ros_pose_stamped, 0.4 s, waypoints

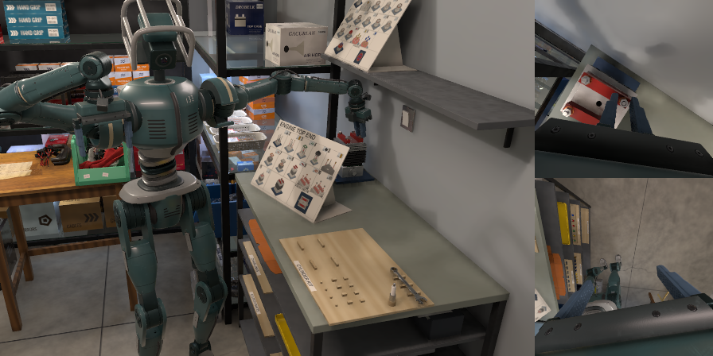R 359 -298 418, 0 0 -100, 0 -100 0, 110. L 181 829 205, 2 27 -96, 100 -1 2, 21. Base. Camera 1558 -638 842, -75 53 -40, 58 82 1
right_pose: {position: {x: 0.3594, y: -0.2984, z: 0.4176}, orientation: {x: -1.000, y: 0.000, z: 0.001, w: 0.000}}
right_gripper: {position: 0.1100}
left_pose: {position: {x: 0.1806, y: 0.8292, z: 0.2045}, orientation: {x: -0.704, y: -0.698, z: -0.101, w: 0.088}}
left_gripper: {position: 0.0214}
base: {forward: 0.0000, left: 0.0000, turn_left: 0.000}

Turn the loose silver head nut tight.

right_pose: {position: {x: 0.3595, y: -0.2983, z: 0.4176}, orientation: {x: -1.000, y: 0.000, z: 0.001, w: 0.000}}
left_pose: {position: {x: 0.1821, y: 0.8286, z: 0.2044}, orientation: {x: -0.367, y: -0.921, z: -0.049, w: 0.120}}
left_gripper: {position: 0.0094}
base: {forward: 0.0003, left: -0.0001, turn_left: 0.000}
